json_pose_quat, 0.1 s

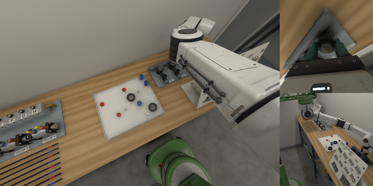R 785 -386 67, 0 0 -100, -63 -78 0, 58. Base. Head -28 68. Camera 493 168 629, 33 -18 -93, -47 -88 0
{"arm": {"position": [0.785, -0.386, 0.067], "rotation": [0.001, -0.942, 0.334, -0.001], "gripper": 0.058}, "base": [0.000, 0.000, 0.000], "head": [-0.490, 1.187]}

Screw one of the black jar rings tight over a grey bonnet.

{"arm": {"position": [0.784, -0.386, 0.066], "rotation": [0.001, -0.934, 0.358, -0.001], "gripper": 0.068}, "head": [-0.490, 1.185]}
